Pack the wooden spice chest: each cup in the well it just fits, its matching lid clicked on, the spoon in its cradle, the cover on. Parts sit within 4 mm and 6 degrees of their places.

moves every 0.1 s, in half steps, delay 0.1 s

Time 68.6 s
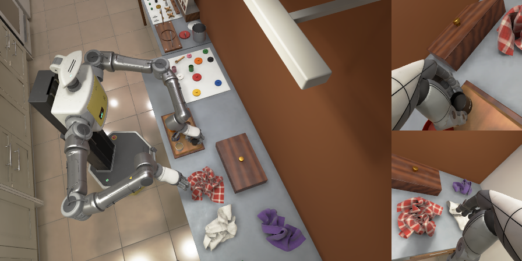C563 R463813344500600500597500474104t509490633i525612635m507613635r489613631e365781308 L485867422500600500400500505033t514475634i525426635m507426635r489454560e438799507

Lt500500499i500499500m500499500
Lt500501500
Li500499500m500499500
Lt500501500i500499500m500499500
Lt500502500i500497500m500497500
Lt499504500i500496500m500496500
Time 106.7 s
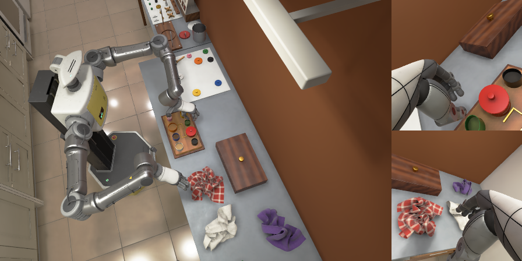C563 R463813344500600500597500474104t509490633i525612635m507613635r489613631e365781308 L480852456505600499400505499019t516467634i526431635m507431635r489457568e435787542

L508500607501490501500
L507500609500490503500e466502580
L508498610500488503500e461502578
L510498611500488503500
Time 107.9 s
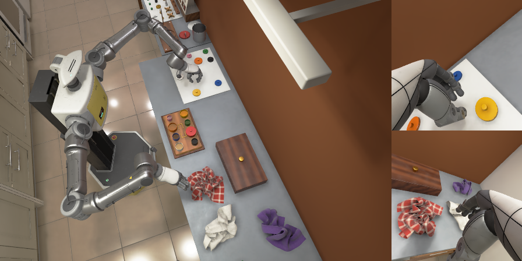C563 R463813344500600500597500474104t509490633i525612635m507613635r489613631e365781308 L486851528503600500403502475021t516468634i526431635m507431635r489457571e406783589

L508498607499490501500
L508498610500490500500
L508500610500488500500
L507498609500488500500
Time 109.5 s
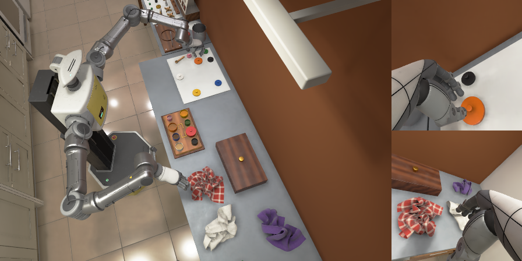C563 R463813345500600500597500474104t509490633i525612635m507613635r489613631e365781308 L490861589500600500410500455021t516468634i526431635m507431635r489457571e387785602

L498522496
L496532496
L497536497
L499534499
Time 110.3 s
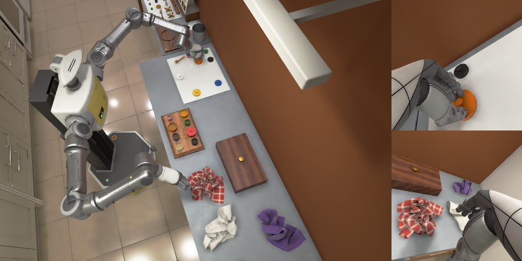C563 R463813345500600500597500474104t509490633i525612635m507613635r489613631e365781308 L490871588499600500411500455021t516468634i526431635m507431635r489457571e389790601

Li499500500
hold
Lt501497500i500503500m500503500
L497502500500498500500t501495500i500505500m500505500
hold
Lt501494500i500506500m500505500
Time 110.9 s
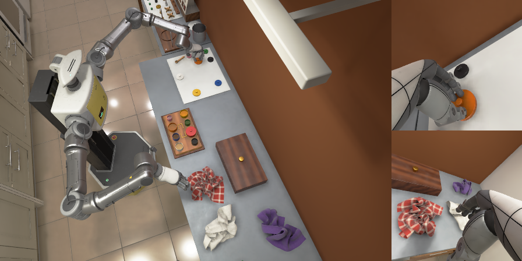C563 R463813344500600500597500474104t509490633i525612635m507613635r489613631e365781308 L490871588500600500411500454018t516467634i526433636m507433635r489457571e389790601

L500502500t501494500i500503500m500505500
Lt501494500i500500499m499500500
Lt501493500m500499500
Lt502491499i500499500
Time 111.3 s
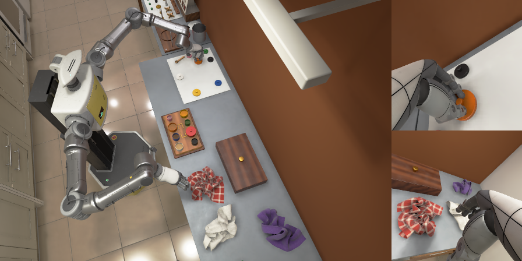C563 R463813344500600500597500474104t509490633i525612635m507613635r489613631e365781308 L490871588499600500411499454012t516465635i526437636m507437636r489457571e389790601

Lt502490499
Lt501493498i499501500m500503499
L500490500t501490496i499504498m500506497r500500498
L497466500500502500500t501486494i498507497m499509496r500500497
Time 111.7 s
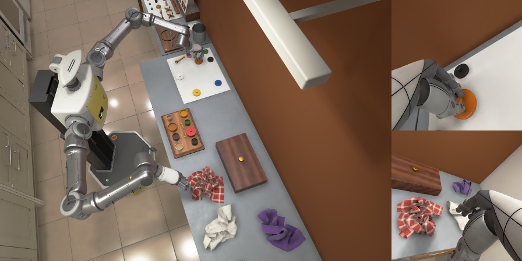C563 R463813344500600500597500474104t509490633i525612635m507613635r489613631e365781308 L490871588499600500411499454008t517459635i526435636m507435636r489457571e389790601

L496434496t501485495r500500497
L494410489t501486495i499506498m499507497r500500497
L485416462499504499500t501486495r500500497
L477442430499508499500t501486495r500500497
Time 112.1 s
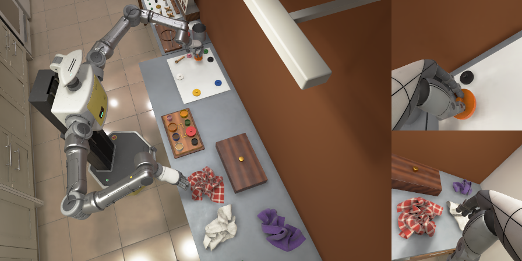C563 R464813345500600500597500474104t509490633i525612635m507613635r489613631e365781308 L490862588499600500411499455006t517458634i525436635m506437635r489457568e387785602

L471470407497510500500t501487495r500499497
L470490400496512502500t500487495r500499497e514488491
L470496397496512502500t500487495r500499497
L467498394497512500500t500487495r500499497
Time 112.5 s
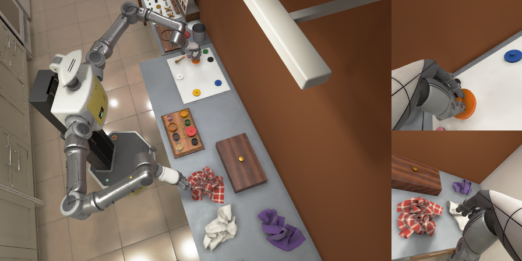C563 R463813344500600500597500474104t509490633i525612635m507613635r489613631e365781308 L485851569501600498408500461006t517458634i526436635m506437635r489456564e386780602

L465500395496512499500t500487495
L467498397494512500500t500487495r500499498
L467498397496510502500t500487496r500498499
L468500395497510500500t500487496
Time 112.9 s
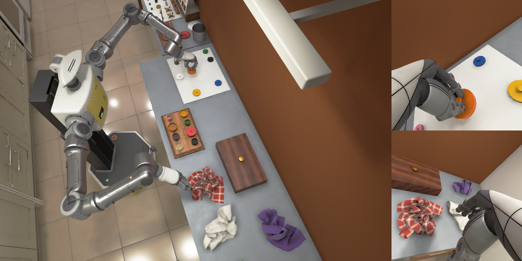C563 R463813344500600500597500474104t509490633i525612635m507613635r489613631e365781308 L478851546501600496405500469006t517458634i525436635m506437635r489455561e391780599

L470500397497512500500t500487496
L467498397496512502500t499487495
L467498397496512502500t499487495e551506462
L467498397496512499500t499487495m500506498e553508456
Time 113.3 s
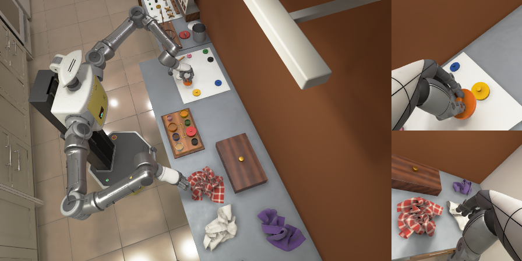C563 R463813344500600500597500474104t509490633i525612635m507613635r489613631e365781308 L471851523500600494403499477006t517458634i525436635m506437635r489453560e400782593

L467498397496512499500t499487496e556510448
L467498397497512500500t499487496
L468500398497512500500t499487495
L468498398496512502500t499487495
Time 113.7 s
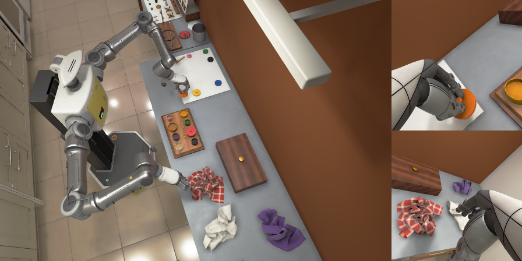C563 R463813344500600500597500474104t509490633i525612635m507613635r489613631e365781308 L465851499500600491401499486006t517458634i526436635m506437635r489453560e412784583

L467498400494510500500t499487495
L467498400496510499500t498487495
L467500400496512499500t498487496
L467498397496512499500t498487496
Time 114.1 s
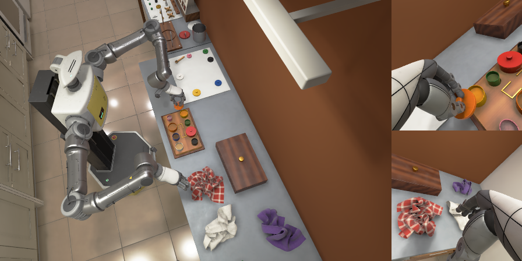C563 R463813344500600500597500474104t509490633i525612635m507613635r489613631e365781308 L458851477500599488400499494006t517458634i526436635m506437635r489453560e424787567

L468502401496512499500t498487496
L469508407496512499500t498487495
L475518429497508500500t498487495
L485530462499504499500t498487495
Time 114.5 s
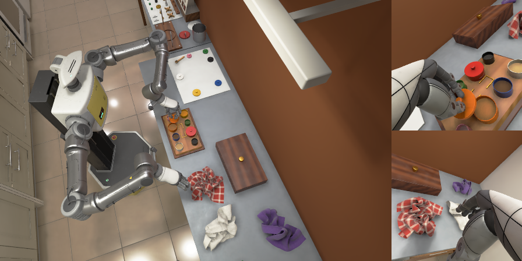C563 R463813344500600500597500474104t509490633i525612635m507613635r489613631e365781308 L452852454499599486400499503006t517458634i526436635m506437635r489453560e433790548

L492528488t498487495
L496514499t497487496
Lt497487496
Lt497488496
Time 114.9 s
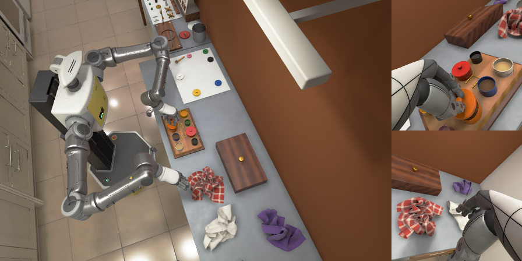C563 R463813344500600500597500474104t509490633i525612635m507613635r489613631e365781308 L450857449499599486400500505006t517458634i526436635m506437635r489453560e435793543

Lt497487495
L496502502t497487495
L493510505t497487495
L493512505t497488495
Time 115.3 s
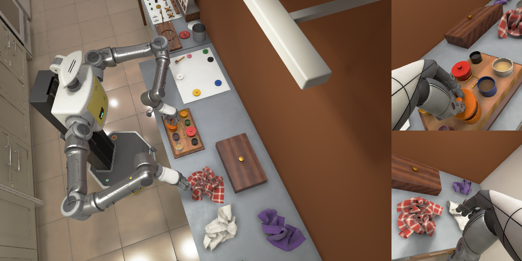C563 R463813344500600500597500474104t509490633i525612635m507613635r489613631e365781308 L450858448499599486400500505006t517458634i526436635m506437635r489453560e435794543

L496508502t497488496
L497506500t497488496
L497504500t496487496i499506498
L497502497503500500500t496487495m500506497
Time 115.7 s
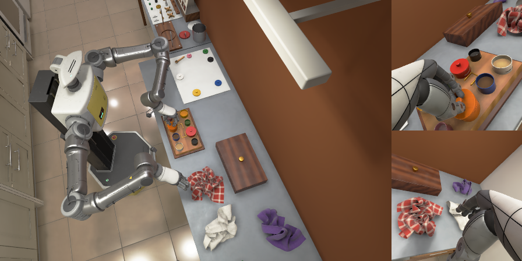C563 R463813344500600500597500474104t509490633i525612635m507613635r489613631e365781308 L449860449499599486400500505006t517458634i525436635m506437635r489453560e435795543

L498502496508500500500t496487495
L498502493514500499500t496487495
L498502493518500498500t496487495
L497502494517500499500t496487495
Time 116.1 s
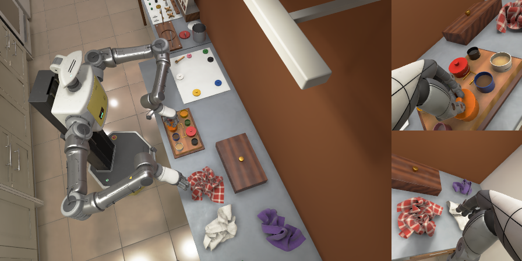C563 R463813344500600500597500474104t509490633i525612635m507613635r489613631e365781308 L449861448499600492400500505006t517458634i526436635m507437635r489453560e436794538

L497502500511500499500t496487495
L499504504t496487496
L499510504t496488496
L497514503t496488496
